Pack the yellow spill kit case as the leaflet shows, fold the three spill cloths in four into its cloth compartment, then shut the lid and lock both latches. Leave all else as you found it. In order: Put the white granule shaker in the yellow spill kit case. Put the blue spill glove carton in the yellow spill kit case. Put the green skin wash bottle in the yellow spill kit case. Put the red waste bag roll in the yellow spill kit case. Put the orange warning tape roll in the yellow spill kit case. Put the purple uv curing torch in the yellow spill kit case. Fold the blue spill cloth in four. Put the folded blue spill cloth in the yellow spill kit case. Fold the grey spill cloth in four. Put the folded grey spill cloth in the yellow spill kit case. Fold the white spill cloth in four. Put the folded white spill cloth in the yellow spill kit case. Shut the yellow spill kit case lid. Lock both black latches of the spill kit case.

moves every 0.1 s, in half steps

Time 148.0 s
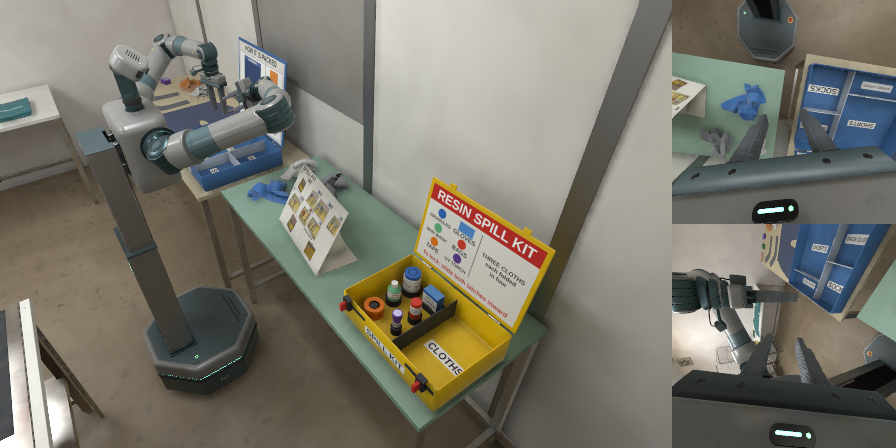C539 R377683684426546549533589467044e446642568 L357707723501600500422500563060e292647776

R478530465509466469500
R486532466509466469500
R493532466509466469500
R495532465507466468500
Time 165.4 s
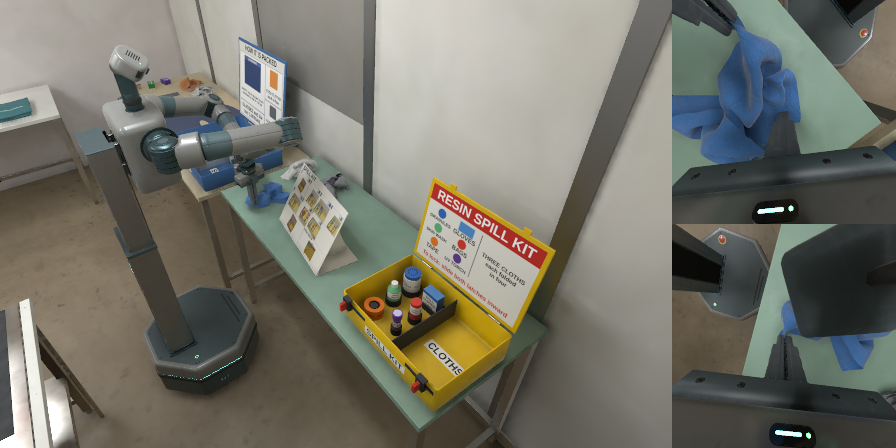C539 R393795660500600499571501570003e447681615 L384808696501600500400501507000e335715760

hold
hold
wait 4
R498496499 L493500502499502502536
R498492499 L492492504
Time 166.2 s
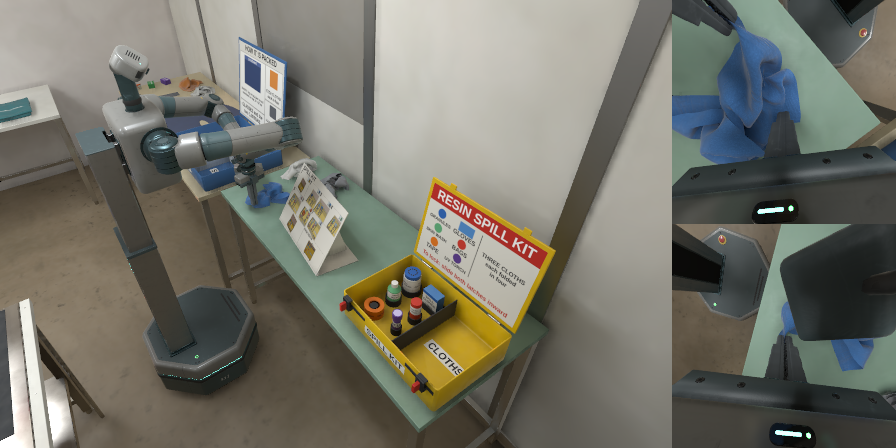C539 R393795660500600499571501570003e447681615 L384808696500600500400500507000e335714760

R498488499 L492476510
R498480499503500499500 L493460514500502500500
R496466501 L490444528500504500500
R495450502 L488440540500506500500
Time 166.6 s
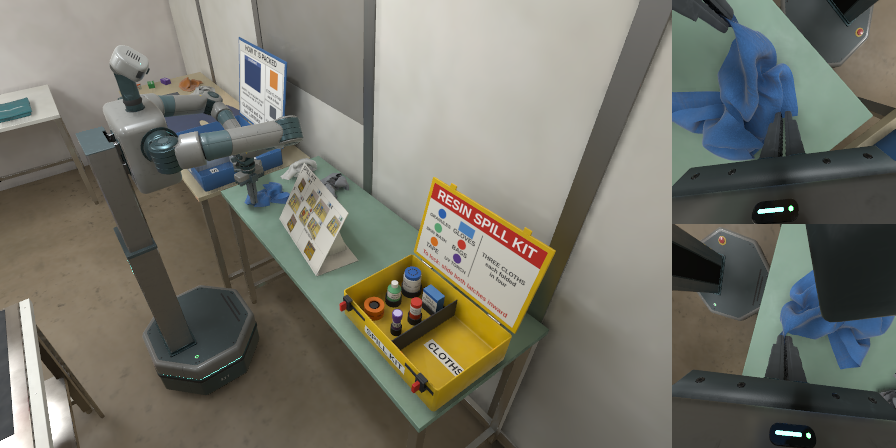C539 R393793660500600500572500570003e447679614 L383803698500600500400500508021e334711762

R492432504 L487442557500508500500
R490420505 L487450568500508500500
R489412509e494428498 L485456573500510500500
R489412509e492426499 L485460573500510500500
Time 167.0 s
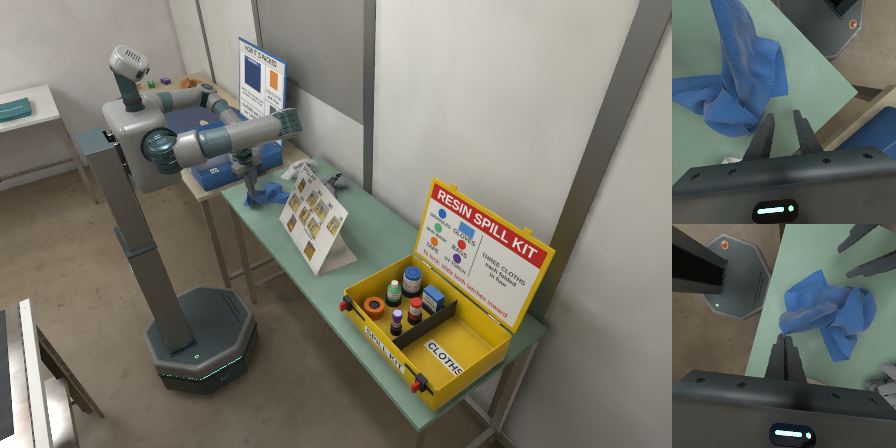C539 R392781661500600500571500570003e447671613 L381794709500600500401500513036e326703769

R489420507 L485464567500510500500
R490432505 L487468557502508501500
R493450502 L490476541
R496466501 L493484527502504501500
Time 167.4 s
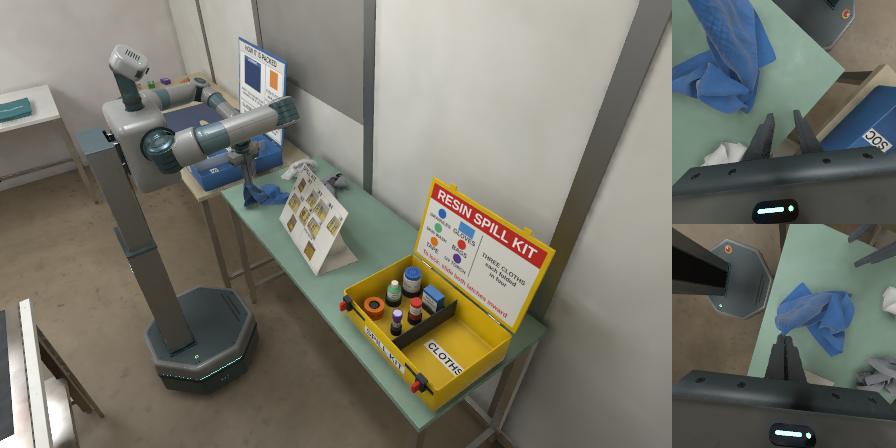C539 R390769663500600500571500570003e446661613 L379789719500600500402500518036e319698773

R498482499 L497490514
hold
hold
hold
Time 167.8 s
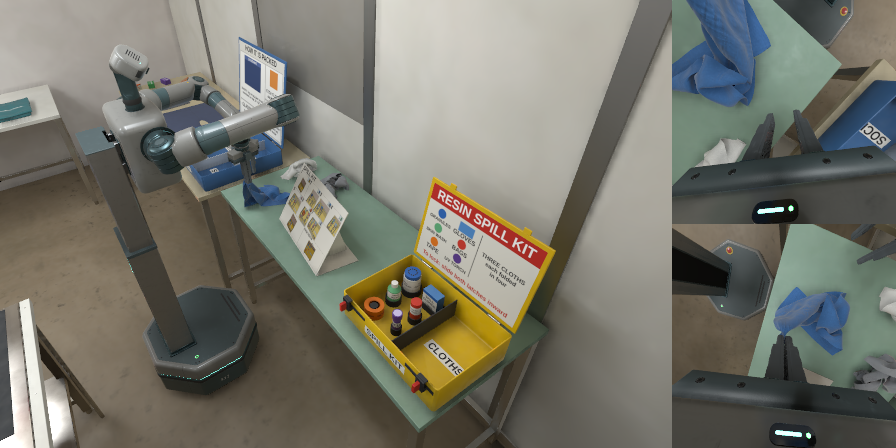C539 R390767663500600500572500570003e445659613 L379788721500600500402500519036e318697774

hold
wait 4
L498500495500504500492
L498500493500510500500
L496502486500518500500
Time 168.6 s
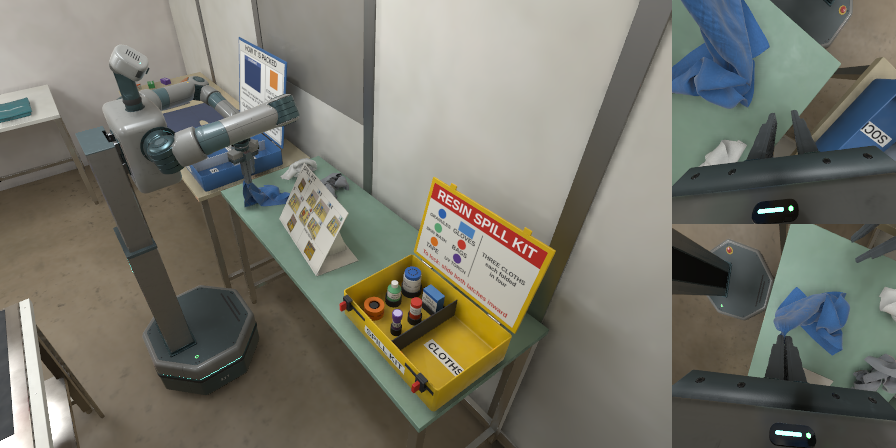C539 R390767663500600500571500570003e445659613 L379788720500600500402500522028e318697774

L496504482500528500500
L494506475500538500500
L493506470500544500500
L492506468500548500500
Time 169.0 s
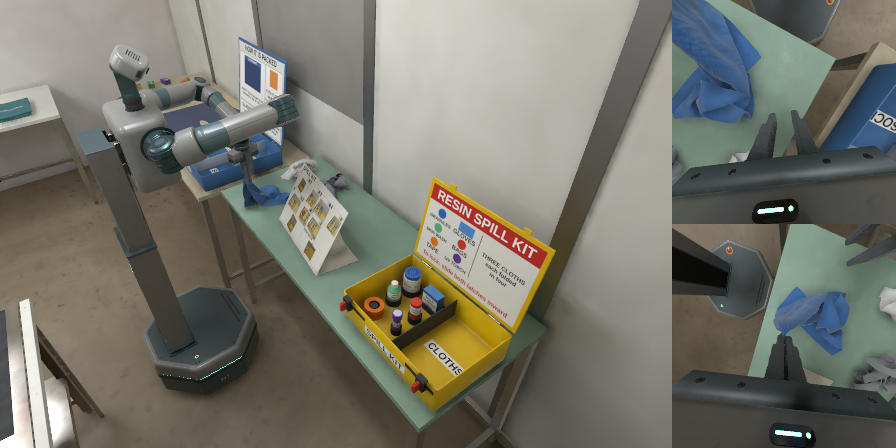C539 R390767663500600500571500570003e445659613 L378789716500600500409500542028e320697773

L492506468500550500500
L492508468500550500500e522498491
L492508468500552500500e525496490
L492508468500550500500e525494490
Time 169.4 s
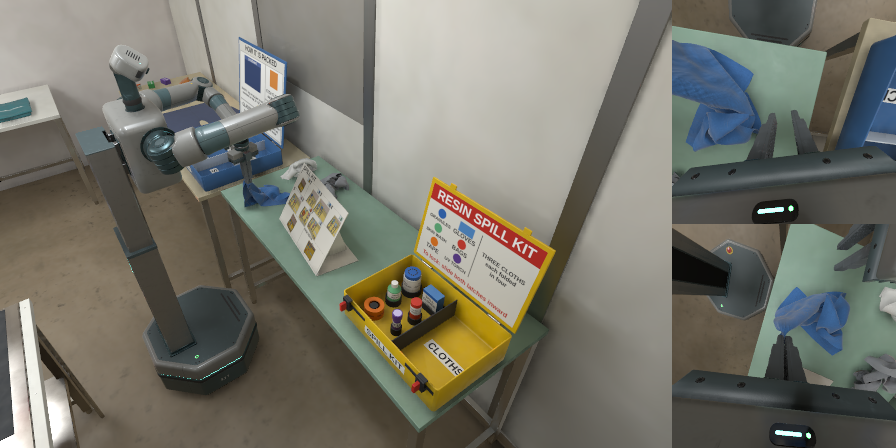C539 R390767663500600500571500570003e445659613 L377791711500600500425500566028e323697771

L492508468500550500500
L492508468500550500500
L492508468500550500500
L492508468500550500500
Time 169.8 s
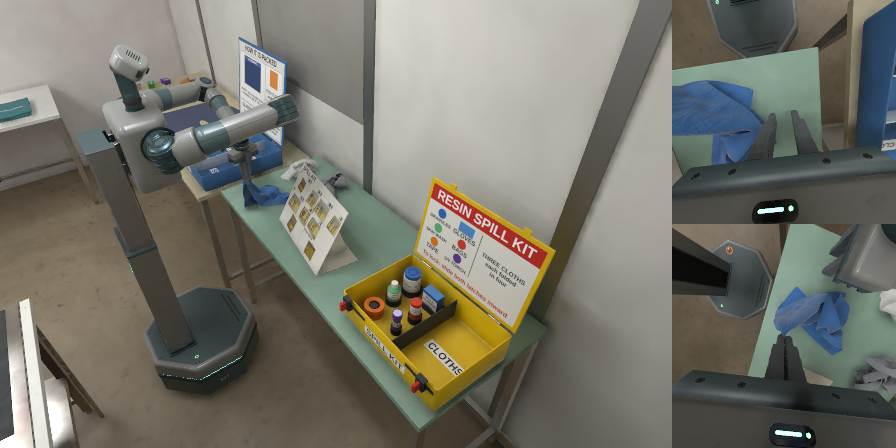C539 R390767663500600500571500570003e445659613 L376792706500600500447500585028e327697770

L492508468500550500500
L492506468500552500500
L492506468500552500500
L492508468500550500500
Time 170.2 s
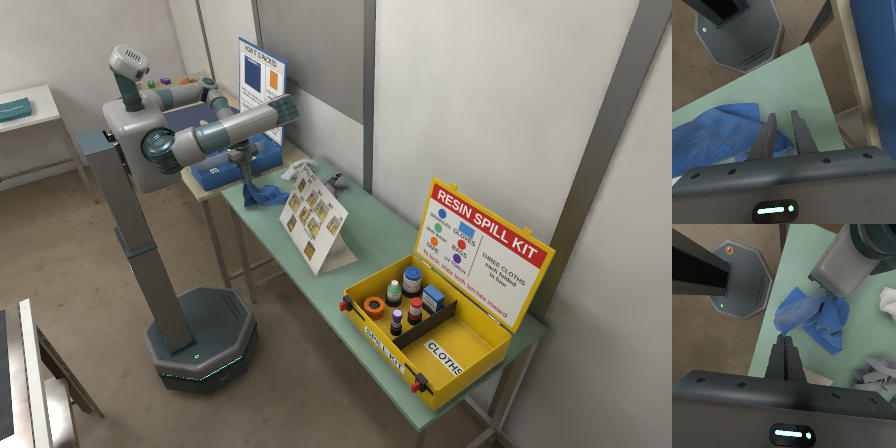C539 R390767663500600500571500570003e445659613 L375794701500600500474500596028e331697768

L492508468498550499500
L492508468500550500500
L492508468500550500500
L492508468500550500500
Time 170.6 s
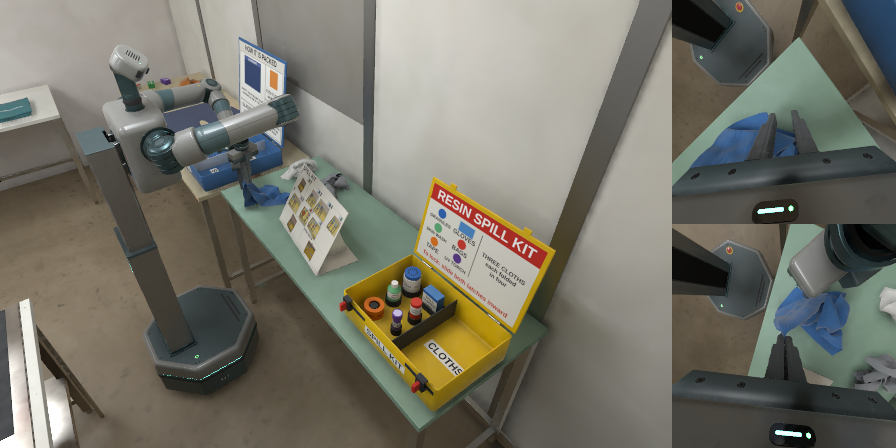C539 R390767663500600500571500570003e445659613 L374796696500600500502500600028e335697765

L494510468500550500500
L500514462500548500500
L509522456500544500500
L516528453500536500500e547514461
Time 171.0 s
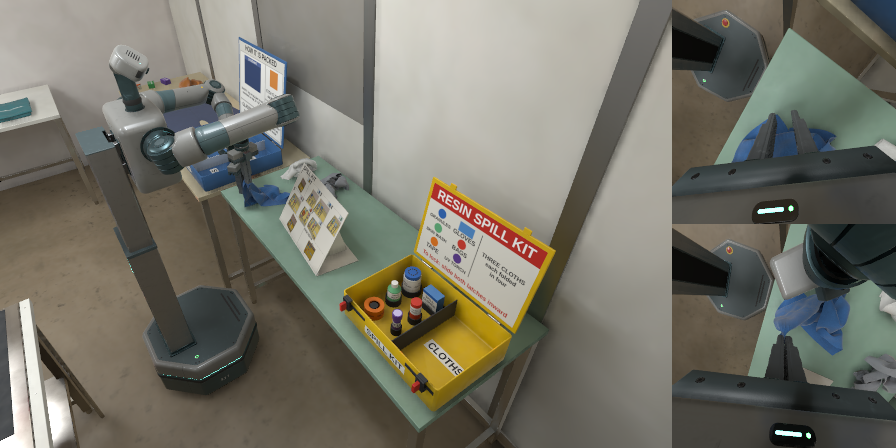C539 R390767663500600500571500570003e445659613 L375798690500600500529500596028e340698761

L521532452500528500500e545518463
L519526462500518500500e537516466
L512518472500512500500e525512477
L507508486
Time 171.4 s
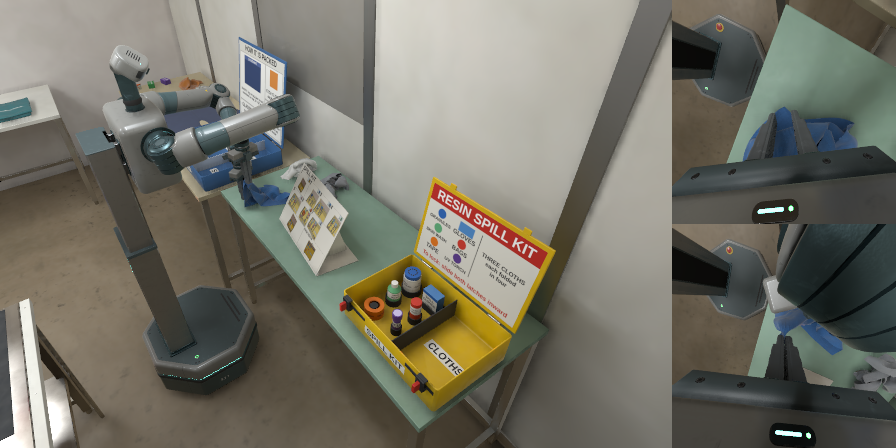C539 R390767663500600500571500570003e445659613 L378803684500600500539500592028e347701755

R496498499
L499500497
hold
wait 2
L498502499
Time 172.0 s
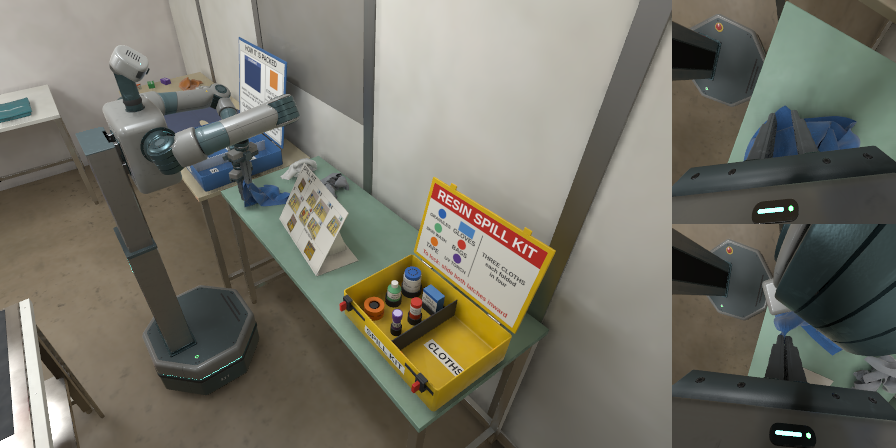C539 R390767663500600500571500570003e445659613 L378803684500600500540500592028e348701755

L501504498
L503510497
L505514498498502499500
L505518498
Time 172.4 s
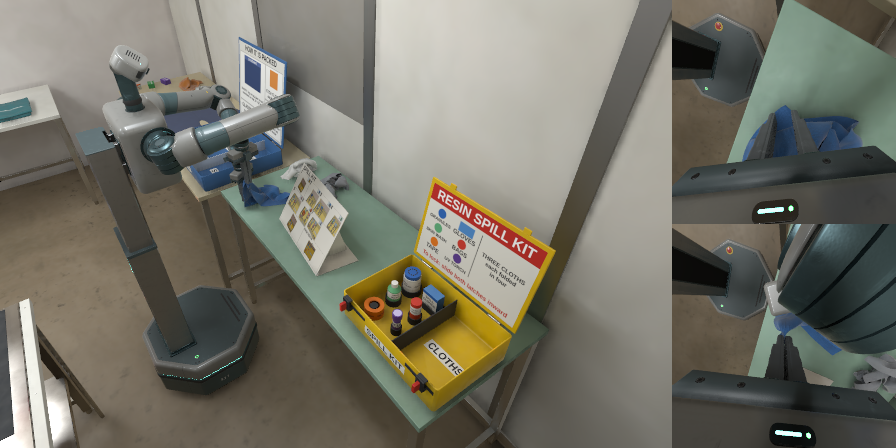C539 R390767663500600500571500570003e445659613 L379805684500600500540500592028e348702754

L503518497
L501516496
L501514498
L499512497
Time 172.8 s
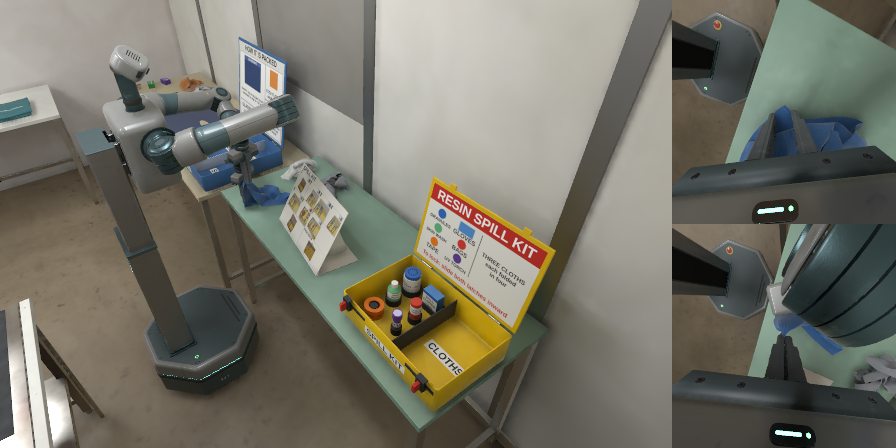C539 R390767663500600500571500570003e445659613 L379808684500600499540501591028e348704754

L498508499
hold
hold
L498506499500500500493
hold
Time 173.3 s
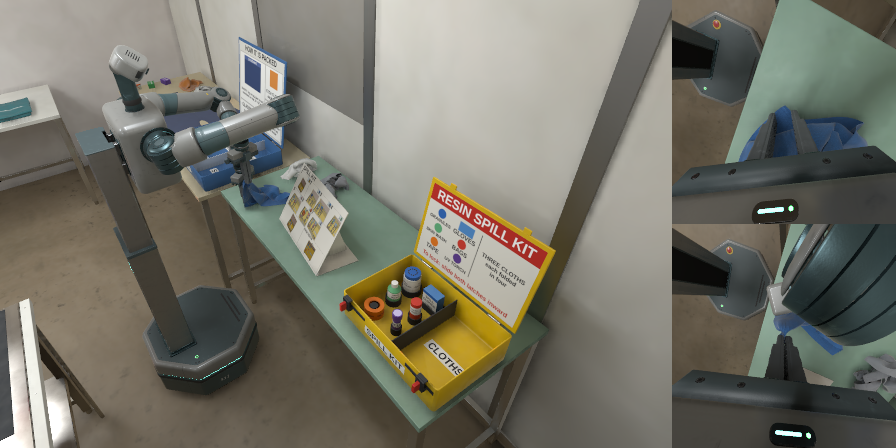C539 R390767663500600500571500570003e445659613 L379808683500600499540500591028e348705754

hold
hold
L496506499500500500494
hold
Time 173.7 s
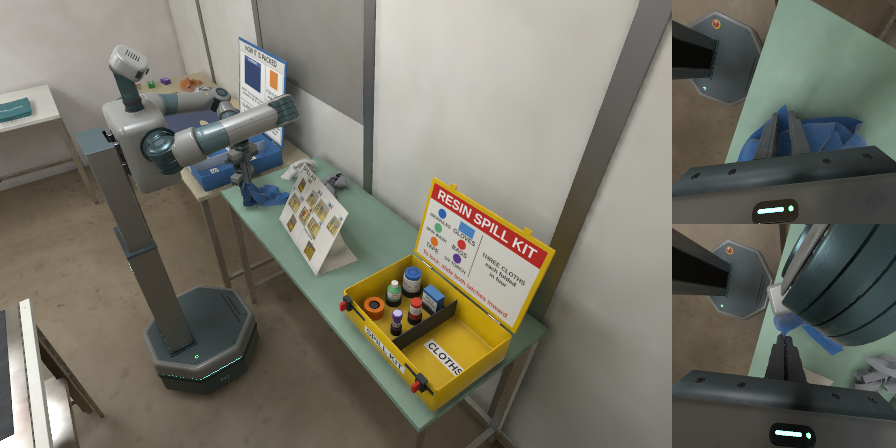C539 R390767663500600500571500570003e445659613 L379808684500600499540500591017e348705754

L496506499500500500494
hold
L496506499500500500496
hold
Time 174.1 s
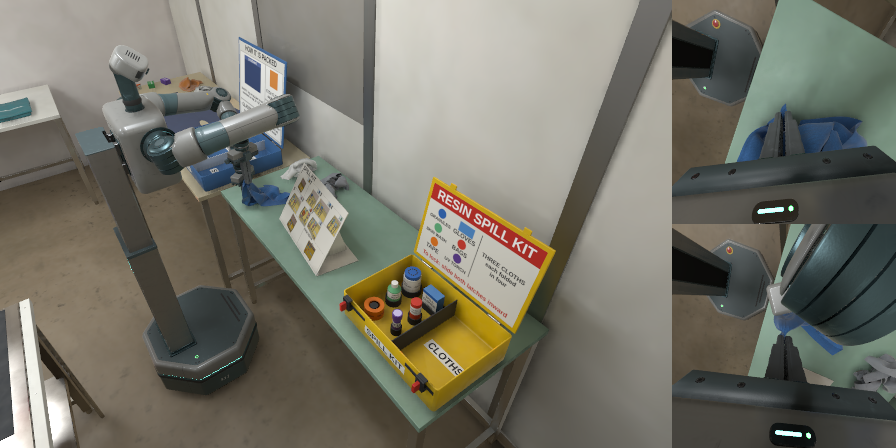C539 R390767663500600500571500570003e445659613 L380808683501600499541500591006e348705754

hold
L496506499502500501495
hold
hold
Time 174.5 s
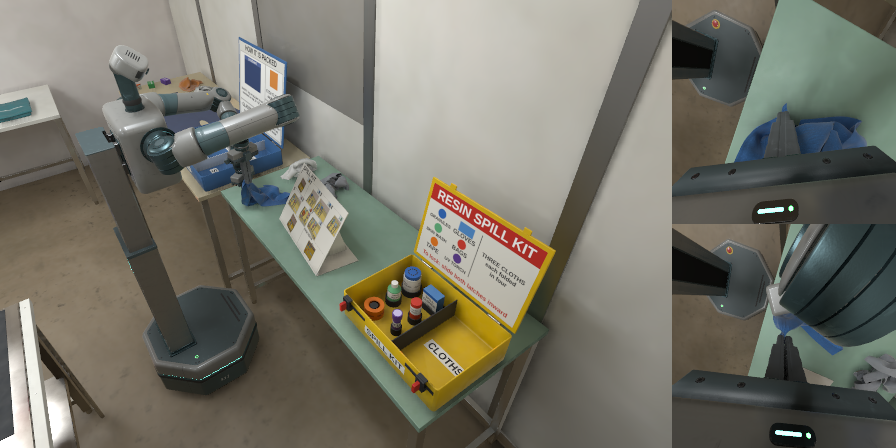C539 R390767663500600500571500570003e445659613 L380808683501600500541500591000e348705753

hold
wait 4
L496500501
L493494502
R499498497500502500500 L490482505499498502500
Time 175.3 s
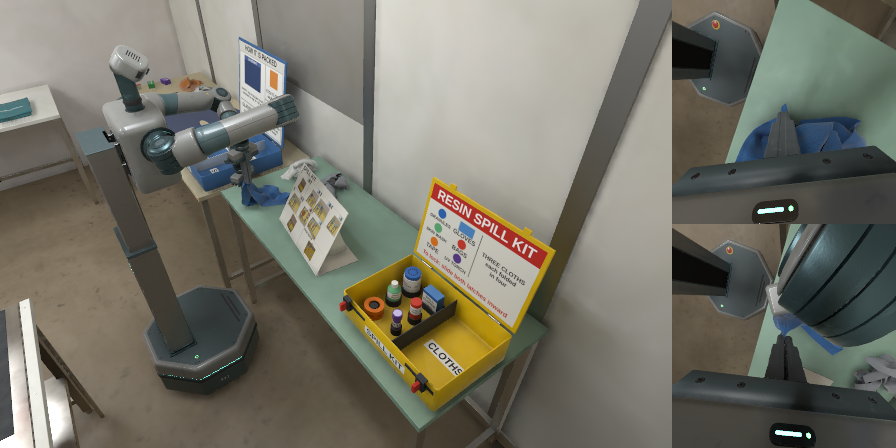C539 R390767663500600500571500570003e445659613 L379808684500600500541500591000e348704753

R499498497500504500500 L487468508
R501498496500506500500 L483452513
R502500494500506500500 L479444518
R506500489500508500500 L474442527500502500500
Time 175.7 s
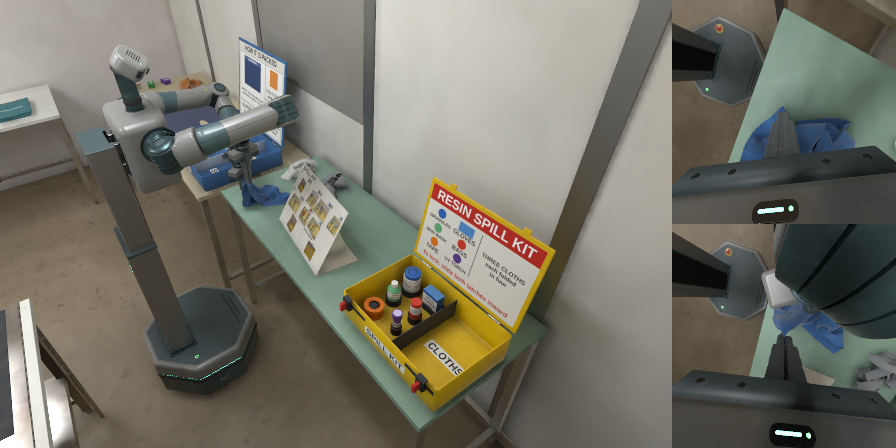C539 R391767662500600500574500568003e446659612 L377800686500600500540500592000e346700756

R509500486 L472446531
R512498485500508500500 L470448536
R512498485500506500500 L470448536500502500500
R512498485500508500500 L470448536500502500500
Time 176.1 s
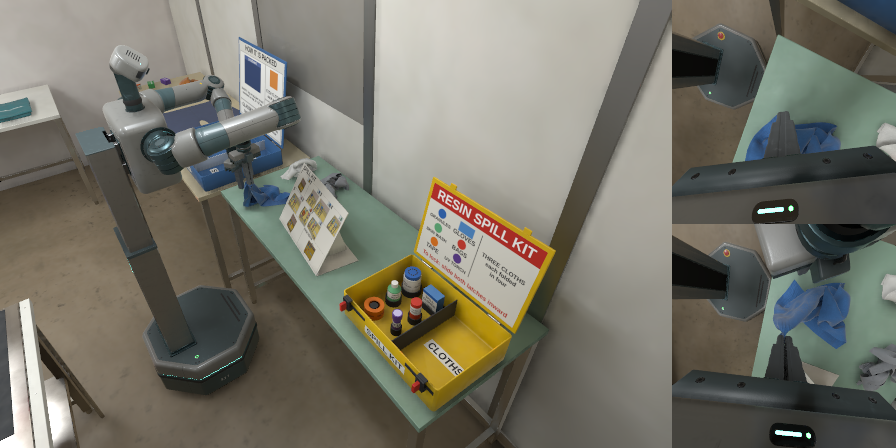C539 R393767660500600500576500565003e447660609 L372792692500600500541500591000e340693762

R512500483500506500500 L470450536500504500500
R512500485501506498500e503496484 L474454533
R511498487501506498500 L478460528
R508498490 L483470519
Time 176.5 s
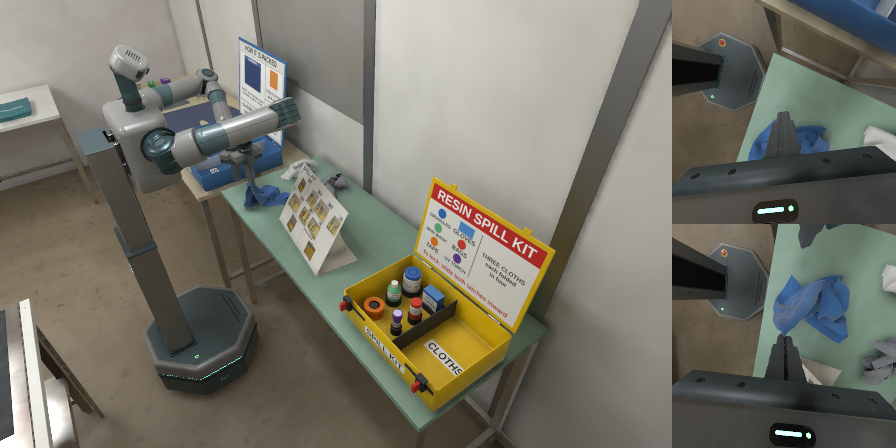C539 R395767658500600500579500562003e448659606 L368785697500600499542500591000e333686767

L487480513
L492488506
hold
hold
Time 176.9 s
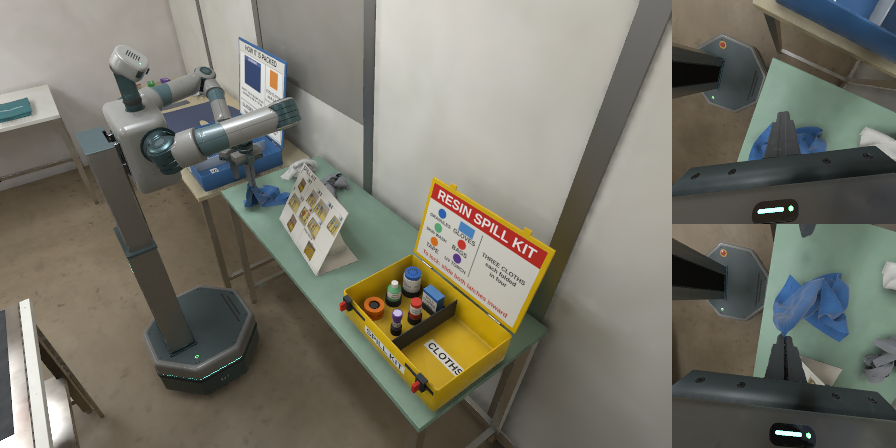C539 R396767657500600500579500561003e448659605 L367783699500600500542500591000e331684769

hold
R501498498 L499500496500498500540
R501498498501502503500 L501504492500494500540
R505500498503502503500 L503510484500488500540
R507502498506502506500 L509516475500480500522
